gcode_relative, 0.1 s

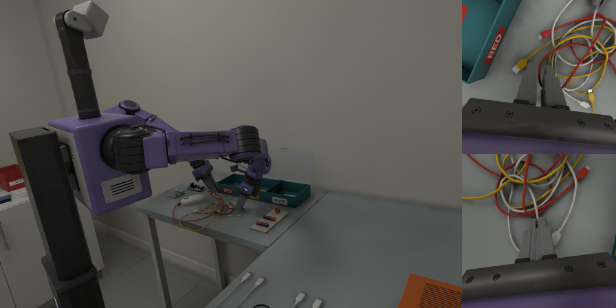R 518 -76 24, -25 43 -87, 87 49 0, 2. L 509 78 65, 27 -26 -93, -85 -52 -11, 13. Base. Camera -226 -1012 573, 59 76 -26, 76 -64 -12

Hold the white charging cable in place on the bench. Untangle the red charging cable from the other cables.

T1 G91 G1 X0.0 Y0.0 Z0.0 A0.0 B0.0 C0.0 S0.2
T2 G91 G1 X0.0 Y0.0 Z0.0 A0.0 B0.0 C0.0 S14.7
